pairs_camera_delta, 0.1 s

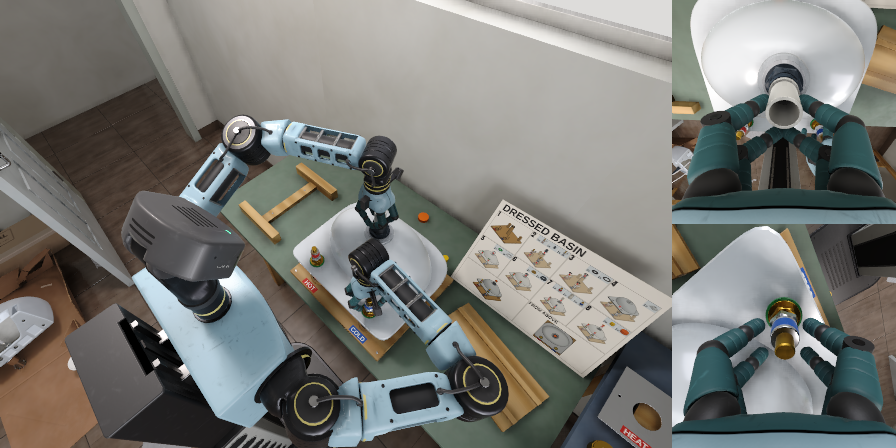R 86 203 905, 7 58 81, -97 21 -7, 38, tips 19 -27 131, 19 27 131, -19 27 131, -19 -27 131. L 103 -10 875, 8 58 81, 70 55 -46, 25, tips 19 20 130, 19 -20 131, -19 -7 127, -19 5 126. Base. Camera 1013, -7 -58 -81

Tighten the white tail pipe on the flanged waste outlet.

R: position x=+0 y=+0 z=+0 rotation rx=-0.1 ry=+0.0 rz=+0.0 grip=-1 thumb thumb_x=+0 thumb_y=+0 thumb_z=+0 index index_x=+0 index_y=+0 index_z=+0 middle middle_x=+0 middle_y=+0 middle_z=+0 ring ring_x=+0 ring_y=+0 ring_z=+0 | L: position x=-5 y=-8 z=+7 rotation rx=+2.6 ry=+21.2 rz=+29.6 grip=-15 thumb thumb_x=+0 thumb_y=-16 thumb_z=-6 index index_x=+0 index_y=+25 index_z=-10 middle middle_x=+0 middle_y=+10 middle_z=-5 ring ring_x=+0 ring_y=-9 ring_z=-5
